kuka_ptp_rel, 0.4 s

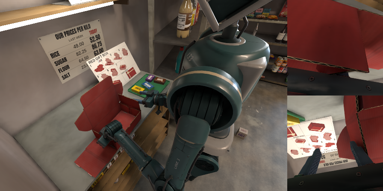R joints 7 14 -68 115 -61 -80 71, 395 -21 137, 97 -7 -24, 6 100 -2, 68. L joints -1 23 -10 109 15 -73 16, 459 266 21, 52 -1 -86, 2 100 0, 2. Torso joints 479. Base. Camera 51 514 698, 37 -65 -66, -89 -46 -5

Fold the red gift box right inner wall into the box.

R: PTP_REL {A1 2.87, A2 -3.10, A3 -3.05, A4 -4.60, A5 -1.17, A6 -1.49, A7 2.32}
L: PTP_REL {A1 0.04, A2 0.04, A3 0.05, A4 0.10, A5 0.09, A6 -0.14, A7 -0.01}
L: GRIP(0.0)
SET_torso({t1 -1.0})
